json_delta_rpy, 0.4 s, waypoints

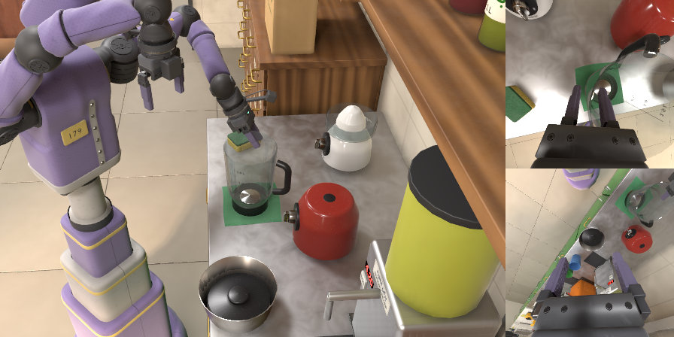R 323 59 1360, 0 0 -100, 0 100 0, 68. L 288 379 1040, 48 20 -85, 49 -87 7, 26. Camera 1006 -475 1921, -49 57 -66, 76 65 0

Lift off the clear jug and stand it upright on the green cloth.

{"right": {"position": {"x": 0.4, "y": 0.5, "z": -0.2}, "rotation": {"roll": 0.0, "pitch": 0.1, "yaw": 0.0}}, "left": {"position": {"x": -2.1, "y": -0.6, "z": 9.8}, "rotation": {"roll": -0.2, "pitch": -0.1, "yaw": 0.0}}}
